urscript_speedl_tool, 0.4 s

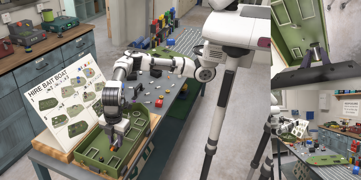R -91 668 644, 0 100 1, 90 0 -44, 29. Base. Camera 790, -1 55 84, 100 2 0

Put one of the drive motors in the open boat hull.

speedl(in_tool([0.000, 0.000, 0.000, 0.00, 0.00, 0.00]), a=5)
rq_move(255)
set_base([0.015, 0.057, 0.000])
